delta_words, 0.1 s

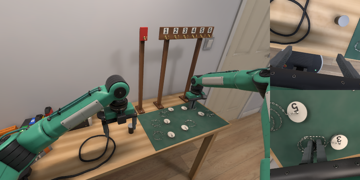R 403 516 667, 0 100 0, -97 0 -23, 9. L -62 396 352, 0 100 0, 94 0 35, 110. Camera 528, 0 49 87, 100 0 0

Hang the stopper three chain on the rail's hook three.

R down 2 tipaway 0 close 3 L right 0 tipaway 0
